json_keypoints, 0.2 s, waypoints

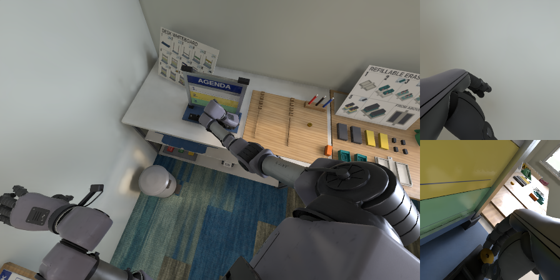R 448 -454 38, 0 0 -100, -67 -74 0, 17, tips 9 30 124, 22 64 125, 5 61 124, -12 43 56, -28 40 50. L 559 274 397, 65 28 -71, -56 -45 -69, 96, tips 15 12 123, 26 -105 124, 5 -106 125, -16 -106 122, -40 -102 103. Base. Camera 202 -41 869, 29 -28 -92, -70 -71 0
{"right": {"points": [448.1, -454.0, 157.9, 460.5, -440.5, 37.9, 435.7, -468.2, 37.9], "thumb": [9.4, 30.3, 123.6], "index": [21.9, 63.6, 125.0], "middle": [5.0, 61.4, 124.3], "ring": [-11.8, 43.0, 55.9], "little": [-27.8, 40.5, 50.5]}, "left": {"points": [482.1, 239.7, 482.0, 526.8, 247.9, 356.7, 592.2, 299.9, 437.2], "thumb": [15.0, 12.0, 123.1], "index": [25.9, -105.4, 124.4], "middle": [5.0, -106.2, 125.3], "ring": [-16.1, -106.3, 121.7], "little": [-39.7, -102.0, 103.2]}, "base": [0.0, 0.0, 0.000]}

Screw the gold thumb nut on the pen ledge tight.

{"right": {"points": [449.5, -455.4, 158.9, 460.4, -440.0, 38.9, 438.7, -471.5, 38.9], "thumb": [9.8, 29.5, 123.6], "index": [21.9, 64.6, 125.0], "middle": [5.0, 62.3, 124.2], "ring": [-11.6, 42.5, 55.7], "little": [-27.5, 39.8, 50.9]}, "left": {"points": [482.3, 239.1, 482.1, 527.0, 247.2, 356.8, 592.4, 299.2, 437.2]}, "base": [0.1, 0.0, 0.000]}
